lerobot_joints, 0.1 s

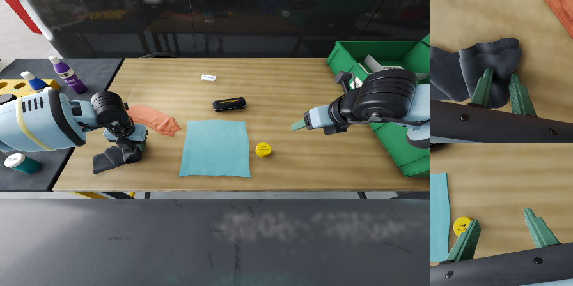R joints 114 69 -97 129 -114 70 54, 467 -288 139, 42 7 -91, 18 -98 1, 65. L joints 98 55 -93 112 -110 83 60, 453 290 25, 5 11 -99, 1 -99 -11, 26. Torso joints 440. Base. Head 0 58. Camera 163 -1 518, 53 0 -85, 0 -100 0
{"right_j1.pos": 113.9, "right_j2.pos": 68.6, "right_j3.pos": -96.7, "right_j4.pos": 128.6, "right_j5.pos": -113.8, "right_j6.pos": 70.1, "right_j7.pos": 54.3, "right_grip.pos": 59, "left_j1.pos": 97.6, "left_j2.pos": 55.0, "left_j3.pos": -93.3, "left_j4.pos": 111.8, "left_j5.pos": -110.1, "left_j6.pos": 82.8, "left_j7.pos": 59.6, "left_grip.pos": 23, "t1.pos": 440.0, "forward.pos": 0.0, "left.pos": 0.0, "turn_left.pos": 0.0, "pan.pos": 0.1, "tilt.pos": 57.9}

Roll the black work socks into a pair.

{"right_j1.pos": 114.0, "right_j2.pos": 68.4, "right_j3.pos": -96.7, "right_j4.pos": 128.5, "right_j5.pos": -113.7, "right_j6.pos": 70.3, "right_j7.pos": 54.4, "right_grip.pos": 59, "left_j1.pos": 97.1, "left_j2.pos": 55.5, "left_j3.pos": -93.5, "left_j4.pos": 111.9, "left_j5.pos": -110.6, "left_j6.pos": 81.7, "left_j7.pos": 59.4, "left_grip.pos": 21, "t1.pos": 439.6, "forward.pos": 0.0, "left.pos": 0.0, "turn_left.pos": 0.0, "pan.pos": 0.1, "tilt.pos": 57.8}
